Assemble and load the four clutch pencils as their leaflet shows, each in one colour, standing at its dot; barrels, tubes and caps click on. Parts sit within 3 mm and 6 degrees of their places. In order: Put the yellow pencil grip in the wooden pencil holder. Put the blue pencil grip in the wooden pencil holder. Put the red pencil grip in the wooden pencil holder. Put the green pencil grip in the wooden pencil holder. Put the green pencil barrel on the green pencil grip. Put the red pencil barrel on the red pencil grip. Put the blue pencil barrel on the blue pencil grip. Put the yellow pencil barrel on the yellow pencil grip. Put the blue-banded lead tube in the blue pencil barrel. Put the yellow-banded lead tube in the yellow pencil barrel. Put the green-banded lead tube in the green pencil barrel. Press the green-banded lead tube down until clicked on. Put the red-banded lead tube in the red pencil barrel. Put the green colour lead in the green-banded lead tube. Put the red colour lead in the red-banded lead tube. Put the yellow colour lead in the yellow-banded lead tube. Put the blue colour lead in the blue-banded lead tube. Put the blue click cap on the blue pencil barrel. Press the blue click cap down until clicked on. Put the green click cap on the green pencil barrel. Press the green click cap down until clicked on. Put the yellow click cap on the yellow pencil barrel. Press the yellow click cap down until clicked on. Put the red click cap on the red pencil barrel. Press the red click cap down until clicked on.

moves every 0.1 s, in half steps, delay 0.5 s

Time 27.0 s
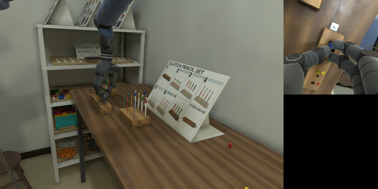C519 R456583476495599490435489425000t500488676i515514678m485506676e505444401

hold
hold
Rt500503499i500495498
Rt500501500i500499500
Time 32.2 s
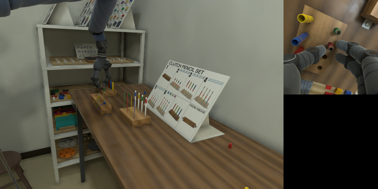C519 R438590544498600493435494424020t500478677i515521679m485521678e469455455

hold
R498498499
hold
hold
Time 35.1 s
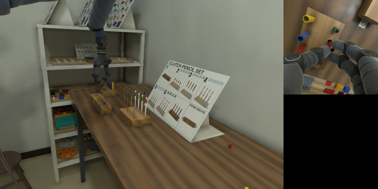C519 R438581543499600493435494424000t500487676i515513678m485506676e469448452

R495498412497500503500e542492449
R495498428497500503500
R495498444496500502500
R495502456496500502500
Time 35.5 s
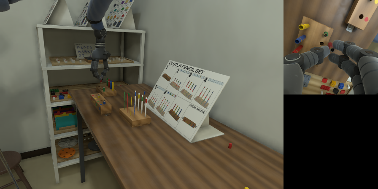C519 R437572532498600492435493424000t500487676i515513678m485506676e477442442

R494508466
R496512476
R497510487
R497506497
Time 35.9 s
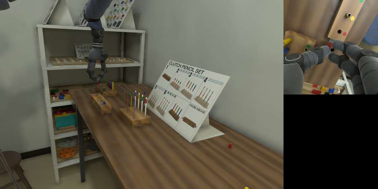C519 R437572515497600491435492424000t500487676i515513678m485506676e484440432

hold
R497498500
hold
hold
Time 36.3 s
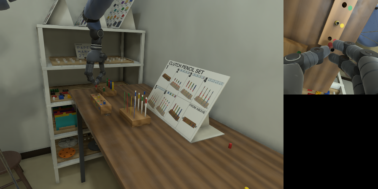C519 R437574509497599490435490424000t500487676i515513678m485506676e487441430

R499514502496500499500
R499528502493500499500
R499536502493500499500
R500532500
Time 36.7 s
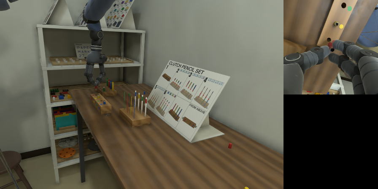C519 R437575508496599490435490424000t500487676i515513678m485506676e487441430

R500528500
R498524499
R496524499
R497522500e495512512
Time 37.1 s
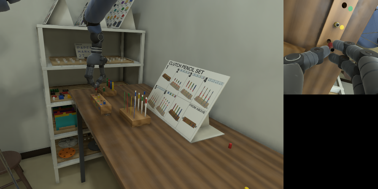C519 R437580509496599486435487425000t500487676i515513678m485506676e486445433

R497514500e496506507
Rt500504499i500491497e500506503
hold
hold
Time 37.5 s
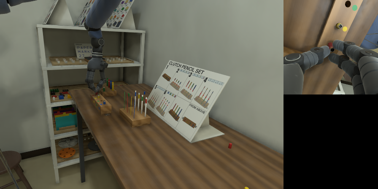C519 R437585508497599486435487425000t500487676i515513678m485506676e486449435

Rt500503499i500496498
Rt500501500i500501500
Rt500499500i500502500m500502500
Rt500497500i500503500m500503500
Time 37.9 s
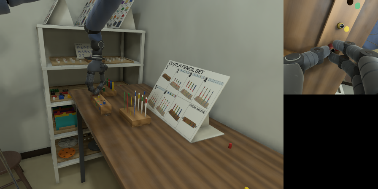C519 R437588508497599486435487425000t500487676i515513679m485506676e486449436

Rt500496499i500503499m500505500
Rt500493500i500506500m500510501
Ri500505500m500510502
Ri500503500m500509502
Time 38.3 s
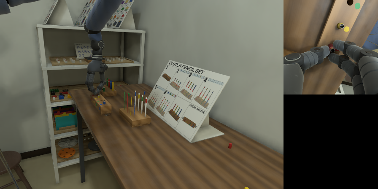C519 R437587508497599486435487425001t500487676i515515679m485506676e486449436

hold
Rm500503501
hold
Rt500499500
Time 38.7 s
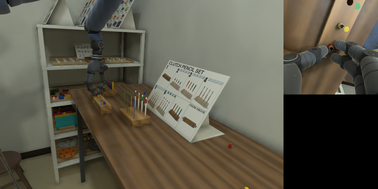C519 R437587508497599486435487425015t500480676i515520679m485515676e486449436

R497496500m500501500
hold
R499486502
R499472502
